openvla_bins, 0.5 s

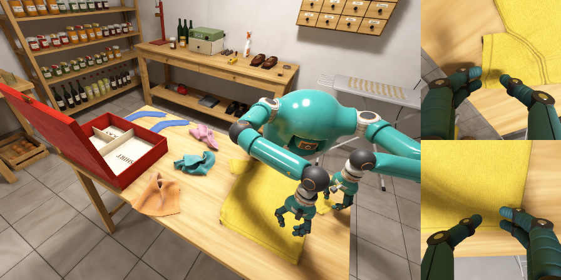R 271 297 678, -6 81 58, 88 32 -35, 26, tips 0 -22 145, 12 21 147, -12 21 146. L 492 246 801, -4 78 63, -45 -57 68, 26, tips 0 22 145, 12 -21 147, -12 -21 147. Base. Camera 714, 5 -78 -63

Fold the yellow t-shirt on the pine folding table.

138 170 104 125 137 136 53 128 128 128 128 128 128 128 128 128 128 133 132 128 128 128 53 128 128 128 128 128 128 128 128 128 128 128 128
